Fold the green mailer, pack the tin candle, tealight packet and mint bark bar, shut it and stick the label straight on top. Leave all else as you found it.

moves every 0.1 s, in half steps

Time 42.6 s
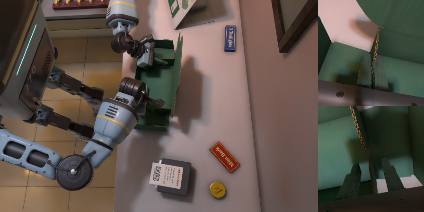C571 R470739325509600499488500401038e428673258 L491741377575566490488499401002e446682455

R502500499500500500493
hold
R501500502500500500493
hold
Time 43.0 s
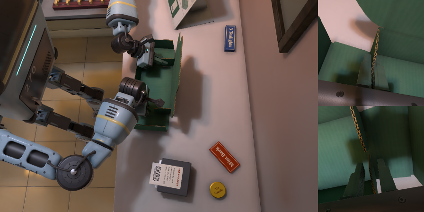C571 R470739325509600499488500401024e428673258 L491741377575566490488499401002e446682455

R501502502500500500493
hold
R502500499500500500494
hold
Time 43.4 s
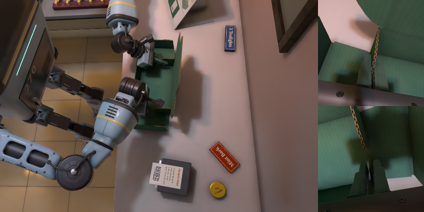C571 R470739325509600499488500401011e428673258 L491741377575566490488499401002e446682455

R500500500500500500497
hold
R500502500500500500497
hold
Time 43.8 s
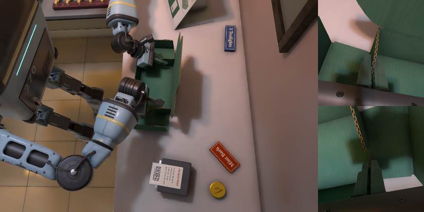C571 R470739325509600499488500401002e428673258 L491741377575566491488499401002e446682455

R502502499
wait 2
R504506500500500509504 L497518504502500504500
R506512499501500518500 L495522503503500510500
R504516500500500521500 L493526504502498512500
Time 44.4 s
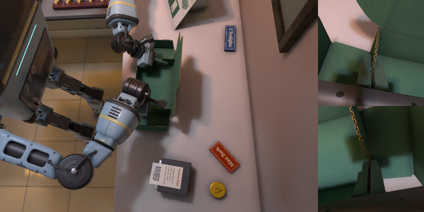C571 R470740325503600500488500401002e428674260 L490741377574566491488500401003e446682455

R504516500501500520500 L490528503502498517500
R505518497501500520500 L490528503503500519500
R505518497501500518500 L493528504501500520500
L495524503502500517500
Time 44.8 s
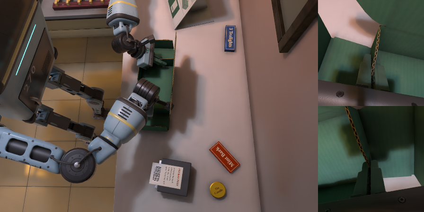C571 R471741325490599502489500401003e429675264 L489743377569572492489499401003e446682455

hold
hold
L497522504502500504500
L499524503500498500500
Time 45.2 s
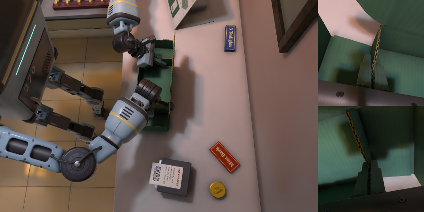C571 R471741325489599502489500401002e429675264 L489743377568573492489499401002e446682455

L499526503501498497500
R502516499499500503523 L499528503502498495500
R502510499
R503498501
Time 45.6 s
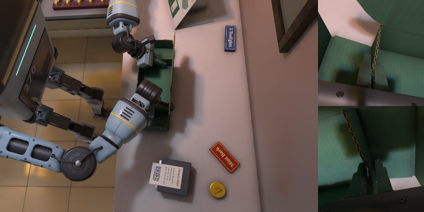C571 R471743325488599502489500401024e429676265 L489743377569572492490499401003e446682455

R503490501
R503490501498500501503e504486500
R504460500499500498500e506472494
R508428498500500496512e505460484
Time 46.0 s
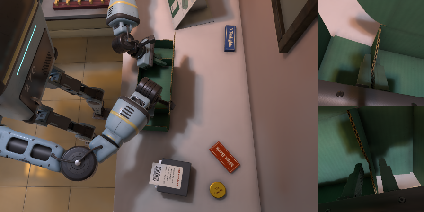C571 R472738325488599501489500401028e430673264 L489743377569572492490499401002e446683455

R509420486505500493500e495460466
R508432473510500490520e485470447
R508450455518500488500e471484429
R506470444524500489526e457498421
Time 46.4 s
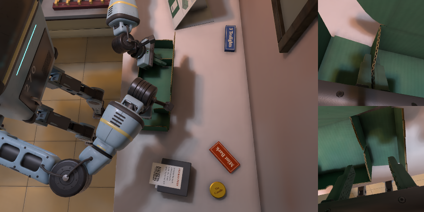C571 R473723319496600509489508401060e427666253 L489743377569572492490499401002e446683455

R507476442527500490500e451504422
R506480447524502489500e451506431
R503490467515502494500
hold
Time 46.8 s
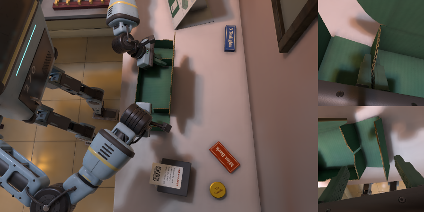C571 R474718308503597525489526404080e417667239 L489743377569572492490499401002e446682455

hold
hold
hold
hold
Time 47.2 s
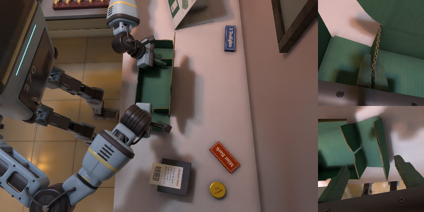C571 R474718308503597526489526404080e417667239 L489743377569572492490499401002e446682455

R516532500521498498513 L497530504501500497490
R528564501544498497520
R525584500550500496500
R519584506547502495500
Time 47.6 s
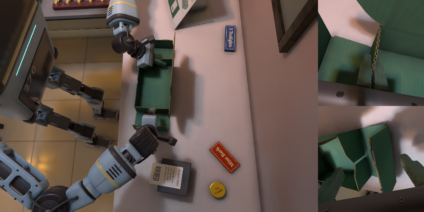C571 R478732308505585553491553416100e412678237 L489743377570571492490499401002e446682455

R511566517534500495500
R508538528519500497496
R506506533
R504486529503500501492
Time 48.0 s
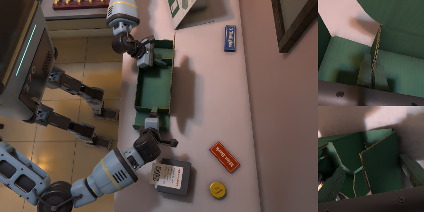C571 R480737314507577563492564423091e409687239 L489743377570571492490500401002e446683455

R504470529504500500500e512486505
R504464537506500499500e512488505
R506462540511500499500e510496506
R508464544518500499500
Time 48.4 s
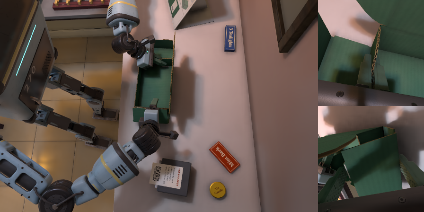C571 R480729322507573568493569428090e412685241 L489743377570571492490499401002e446683455

R508474545520500499500
R508488548520500499497
R505498531512500498497
R503502510504500500474
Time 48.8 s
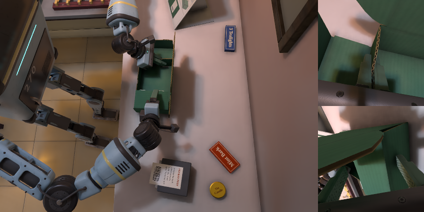C571 R481727329508565576494576435080e413689244 L489743377570571493490500401002e446683455

hold
hold
L497530504502500499500
hold
hold
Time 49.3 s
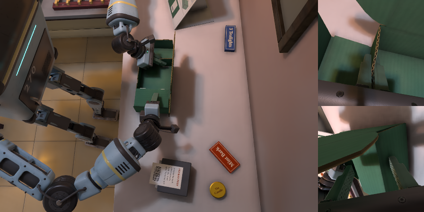C571 R481727328508565576493576435064e412688244 L489743377570571492490499400002e446683455

R501508506483504489495
R500514504464506476491
R499514503458506473500
R499516503457506475496
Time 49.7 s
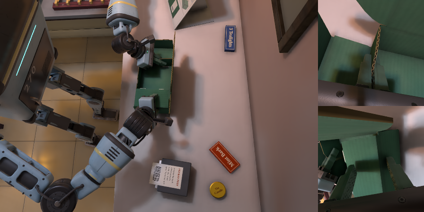C571 R481729328522580556501557418051e414683242 L489743377570571492490499400002e446683455

R501516502457508475500
R503514501457510475496
R504512498456514478500e529480530
R505514497457518480495e533484541
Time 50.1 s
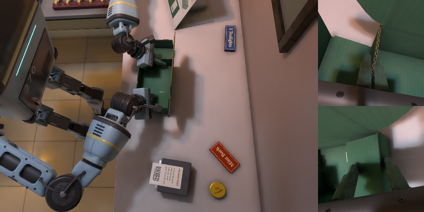C571 R480732328541588524501526404044e419678246 L489743377570571493490500401002e446683455

R507516496456520481500
R506518494458518482490
R506524490469514485500
R502532492485508490490
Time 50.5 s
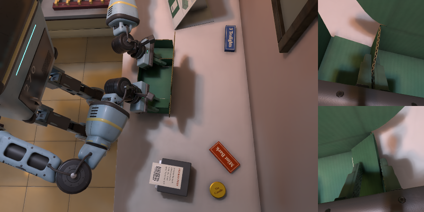C571 R481735326553584495490501400027e425678256 L489743378570571493490500400002e446683455

R502538487494504497500
R501538493498500501493
R502536490498500501494
R501536493
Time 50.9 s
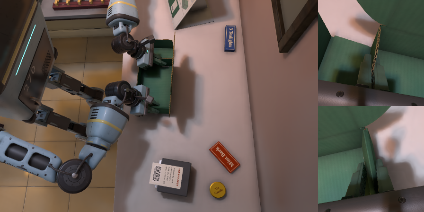C571 R481740325555584495491500400019e424681256 L489743377570571493490500400002e446683455

R501528493
R501516493499502503491
R502510490498502501488e500496496
R502508487
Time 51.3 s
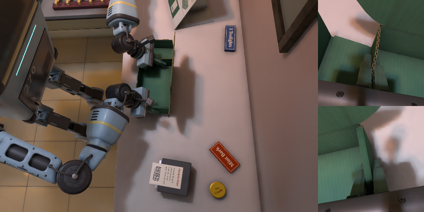C571 R481742324554584495490500400009e424682256 L489743377570571493490500400002e446683455

hold
R503506494498502501500
hold
R503510494
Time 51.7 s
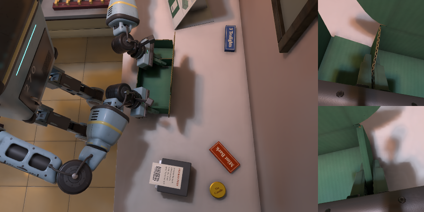C571 R481742324554584495490500400009e424681256 L489743377570571493490500400002e446683455

R503520494
R504534491
R503546489
R502556487
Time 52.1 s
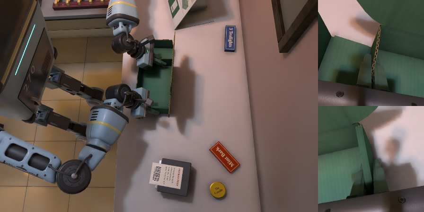C571 R481744324556583495490501400009e423682256 L489743377570571493490500400002e446683454

R500552487
R500546487
L499530503
hold
R501542488
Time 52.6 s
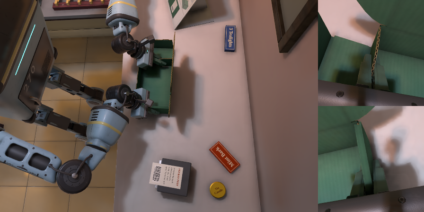C571 R481744324556583495490501400009e423683256 L489743377570571493490499400002e446683454

R501532488
R502522490
R502510492e502494499
R502500495499502503510
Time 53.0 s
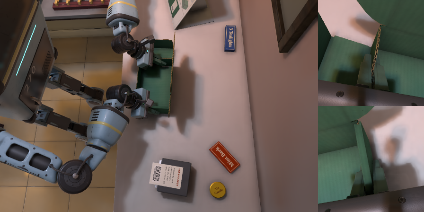C571 R481744324555583495490500400009e423683256 L489743377570571493490499400002e446683455

hold
R504498495498500501500
hold
hold
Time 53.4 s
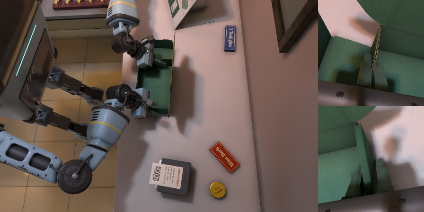C571 R481744324554584494490500401019e423682256 L489743377570571493490499401002e446683455

R504500498
R504496498500500500488
R502496499
hold
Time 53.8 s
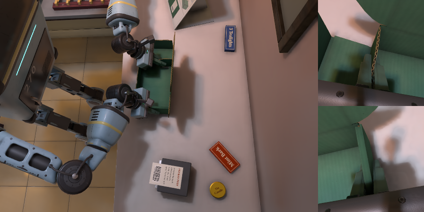C571 R481743323555584494490500401009e424682256 L489743377570571492490499401002e446683455

hold
hold
R502500499501500502497
hold
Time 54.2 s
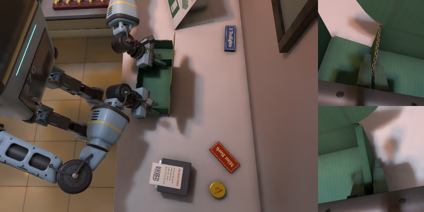C571 R481743323554584494490499401009e424681256 L489743377570571491490498401002e446683455

R502502499
R502506499
R501518497
R500530496
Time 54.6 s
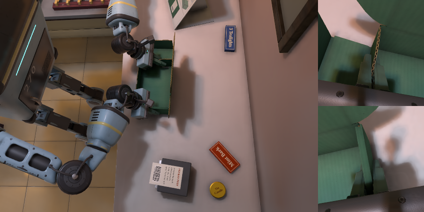C571 R481744323555584495490500400009e423682256 L489743377570571492489499401002e446683455

R499538494
R500548491
R500550491
R498550492497502504508
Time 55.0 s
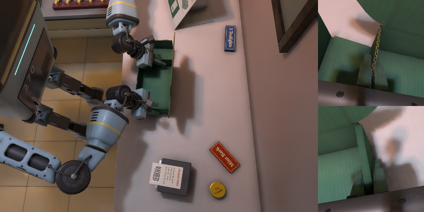C571 R481744323556583495490501400009e423683255 L489743377570571492489499401002e446683454

hold
hold
hold
hold
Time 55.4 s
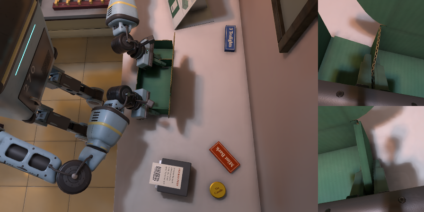C571 R481745323553584495490501400009e423683256 L489743377570571492489499401002e446683454

hold
R502538492
hold
hold
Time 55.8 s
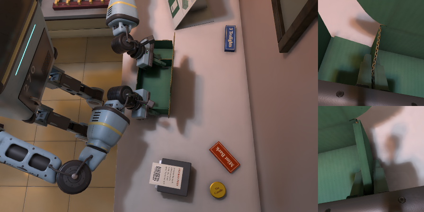C571 R481745323553585495490501400009e423683256 L489743377570571492489499401002e446683454

R503526494
R503514496
R504502498e503494501
R504492500498502496510
